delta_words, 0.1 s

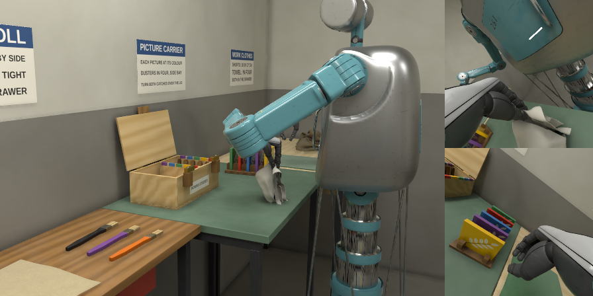R 303 311 1957, -15 99 -7, -88 -10 47, 17, tips 15 31 125, 21 63 125, 4 62 126. L 188 333 1474, 24 96 13, -84 27 -47, 0, tips 13 -41 126, 22 -52 126, 2 -51 127. Base. Camera 465, 0 18 98, 100 -1 0

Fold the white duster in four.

R right 0t500500500i500500500m500500500 L left 26 down 21 near 15 tipaway 1 open 1t506463483i496525488m504514492 B500500500
